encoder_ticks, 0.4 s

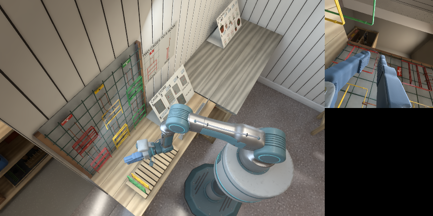R joints -19 79 100 -36 -84 91, 605 353 247, 57 82 -8, 6 6 100, 24. Torso joints 419. Base. Camera 254 536 1467, 27 -42 -87, -82 -57 2
1830,2948,3181,1641,1090,3088,24,419,0,0,2048

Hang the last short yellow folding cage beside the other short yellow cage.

1911,2984,3107,1348,1108,3133,24,419,0,0,2048
